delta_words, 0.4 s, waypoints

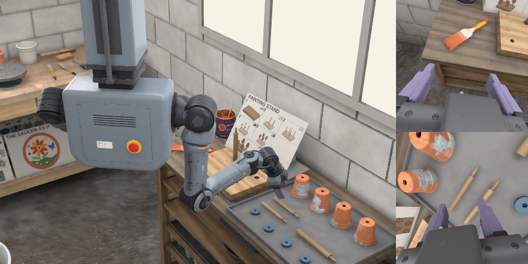R 334 1316 1893, 36 90 25, -22 34 -91, 54. L -281 1280 2318, 64 65 41, 54 1 -84, 94. Base. Camera 2300, 0 48 88, 100 1 0

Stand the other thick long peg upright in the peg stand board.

R right 54 down 22 near 93 tipnear 1 cw 19 tipleft 17 L right 0
